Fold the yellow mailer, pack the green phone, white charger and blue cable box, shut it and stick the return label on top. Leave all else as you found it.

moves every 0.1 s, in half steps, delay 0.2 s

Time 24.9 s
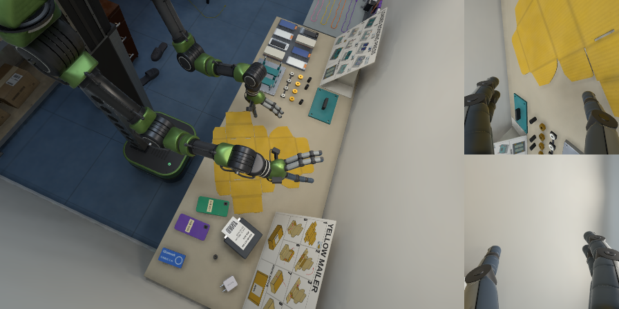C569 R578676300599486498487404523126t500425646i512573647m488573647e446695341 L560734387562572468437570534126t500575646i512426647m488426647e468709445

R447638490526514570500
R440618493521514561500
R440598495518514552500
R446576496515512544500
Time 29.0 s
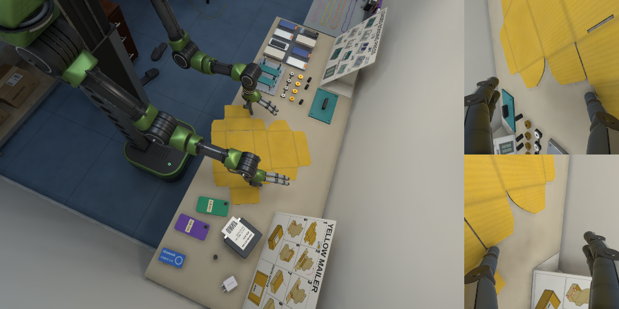C569 R563745308580558488558419493126t500423645i512573647m488573647e448694345 L558747399561572467436569533126t500578644i512426647m488426647e461713453

Rt500498499 Lt500501500
Rt500498499
hold
L500502504t500501499
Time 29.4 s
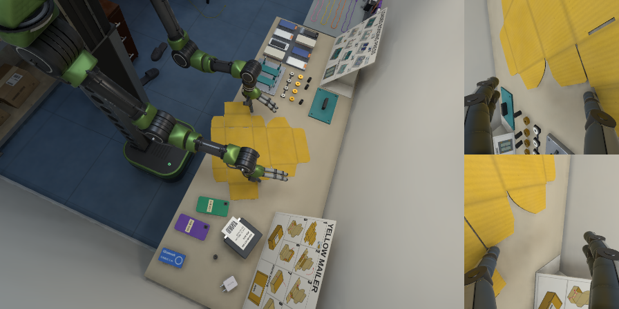C569 R562745312580559488558419492126t500424644i512573647m488573647e447696347 L558747403561572467436569534126t500576646i512426647m488426647e461714455

Rt500499500
R491504505
R483504504500502500500 L498502504500502498500t500501499
R469504504502504502500 L498502504500506498500
R453502505501506506500 L498502504500508498500t500500499
R439502505501508508500 L498502504500510498500
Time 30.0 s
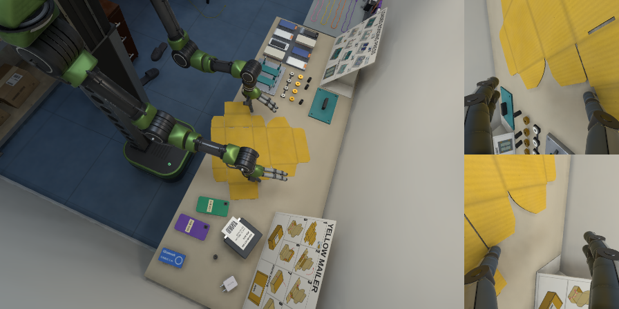C569 R562745312580559488558419492126t500426646i512573647m488573647e446697347 L558747403561572467436569534126t500576645i512426647m488426647e461714455

R433502504501510508500 L498502504500510498500
R431504504501510508500 L496500504500510498500
R431504506503510508500 L496500502500510498500
R431504508503510508500 L496500500500512500500t500502500
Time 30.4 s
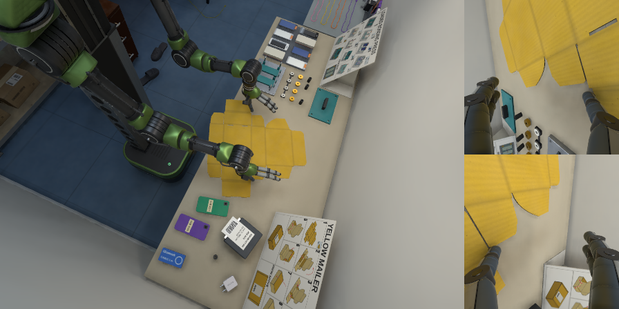C569 R555746313578561486561421489126t500425646i512573647m488573647e440702349 L558747403559572464438569537126t500575645i512426647m488426647e460714455

R429504508503510508500t500497499 L496500498500512500500
R429502508501510508500 L496500498500512500500
R430502510501508508500 L494500497500510498500
R430504510501508508500 L495500495500510498500t500503499
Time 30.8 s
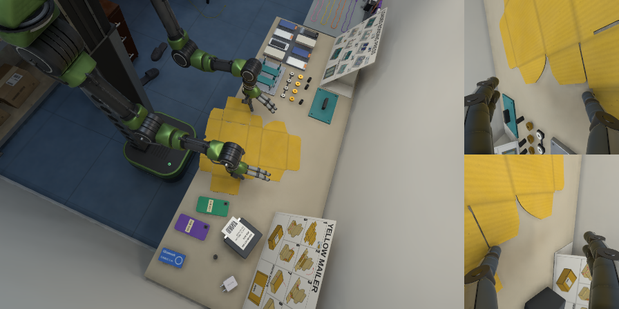C569 R543746314574565482563424485126t500425646i512573647m488573647e432707352 L557747403557572461440569541126t500574645i512426647m488426647e460714456

R432504512503508508500 L495500493498510498500
R434504512503510508500 L495502491498510500500
R442502511503508506500 L493502491498510500500
R455502509501506506500 L495502493500508500500
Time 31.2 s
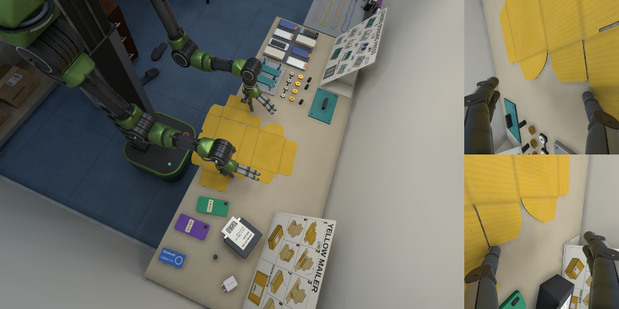C569 R530747315569569479566428480126t500425646i512573647m488573647e424712354 L557747402555572457444569545126t500575646i512426647m488426647e460714456

R469502506502504504500 L495502495
R483500504
Rt500499499 L496502498
R496500502 L496502498498500500500
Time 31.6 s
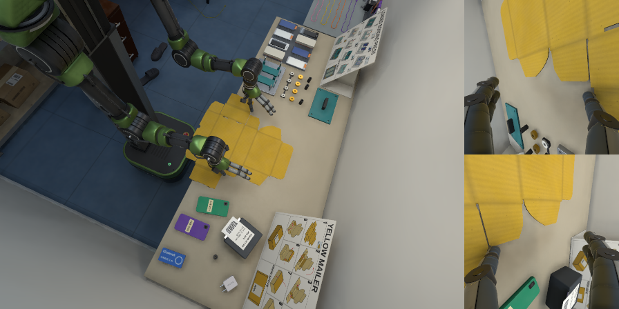C569 R522747317565572477568431477126t500424645i512573647m488573647e419714356 L556747401552572455446569548126t500576645i512426647m488426647e461714455

hold
Rt500499499 Lt500501499
L498502500
Lt500501500
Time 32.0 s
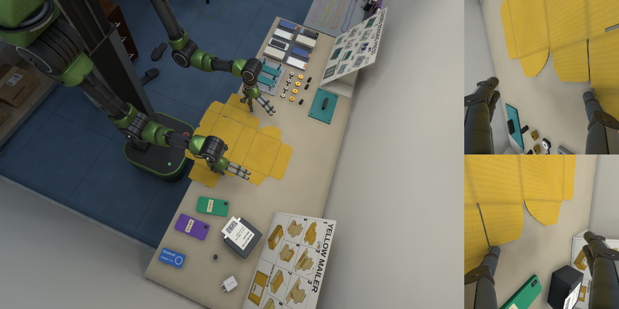C569 R521747317565572477568431476126t500424645i512573647m488573647e418714357 L556747401552572454446569548126t500576645i512426647m488426647e461714455

R498500500
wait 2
R498496500 L498498500t500500499
R500484500t500499500e502482500 L498486500e500484500
R500466500e502464500 L498468500e500466500
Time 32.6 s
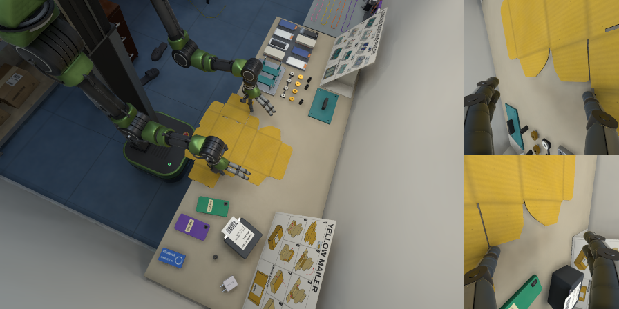C569 R521747317565572477568431476126t500424645i512573647m488573647e418714357 L556747401552572454446569548126t500576646i512426647m488426647e461714455

R500444500t500501501e502448498 L498446500e502450500
R496436502e502446498 L498436502t500500501e504446498
R496436502e504446498 L498436502e504446498
R498442500e502446498 L498442502e504446498
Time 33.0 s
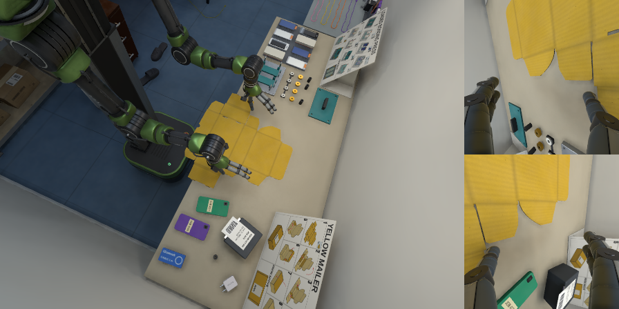C569 R521741317565572477568431476126t500424645i512573647m488573647e418710356 L556741400552572454446569547126t500576645i512426647m488426647e461710455

R500446500e502446498 L498446500t500499500e502446498
R500448500e502446498 L498448500e502446498
R498454502e500448500 L498452500e502446498
R498468502e500456500 L498466502e500454500
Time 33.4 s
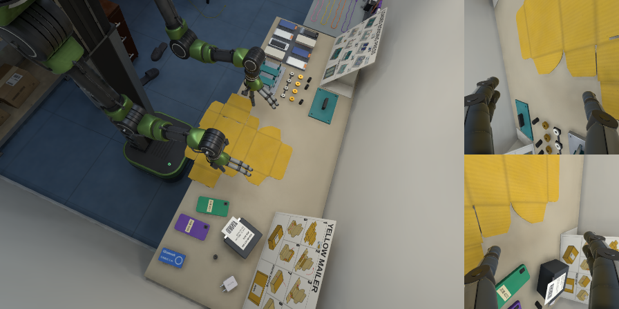C569 R521731316565572477568431476126t500425645i512573647m488573647e418700356 L556731400552572454446570547126t500575646i512426647m488426647e461700455

hold
L498496502
hold
hold
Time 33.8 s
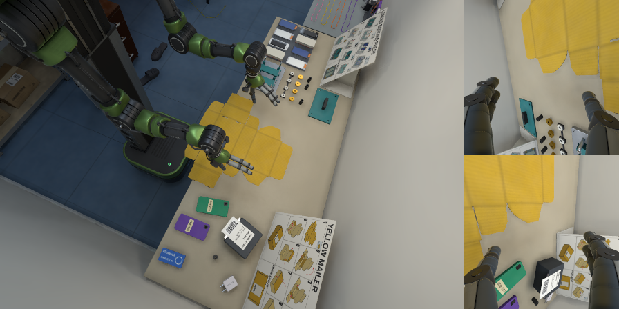C569 R521726317565572477568431476126t500425645i512573647m488573647e418693357 L556726400552572454446570547126t500575645i512426647m488426647e460693456

hold
hold
R488502517492492501500 L500500500500502500500t500491500i500509500m500509500
R478510536484484502500 L502504498500504500500t500488500i500512500m500512500
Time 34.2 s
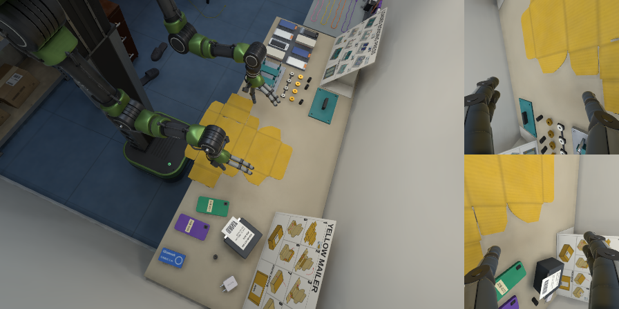C569 R521726317565572477568431476126t500425645i512573647m488573647e418693357 L556726400552572454446570547126t500575645i512426647m488426647e460693456

R460522564471470505500 L509512495498508498500t500488500i500511500m500511500
R450530583461460507500 L511520491496512498500t500489500i500511500m500511500
R442536596455454509500 L518528488496518498500t500489500i500511500m500511500
R440536600453452508500 L522534484496522498500t500489500i500511500m500511500
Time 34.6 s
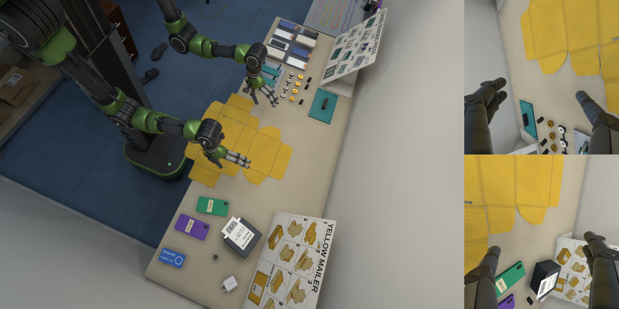C569 R517729323566571476571430491126t500425645i512573647m488573647e413694360 L557728400551571452448570549108t500563646i512438647m488438647e461692455

R440538600455452509500 L524538483495524495500t500489500i500511500m500511500
R440538600455452509500 L526540481495524495500t500489500i500511500m500511500
R440538598455452509500 L526542481495524495500t500500499i500500499m500500499
R440538598455452509500 L527540479495524495500t500492500i500506500m500506500
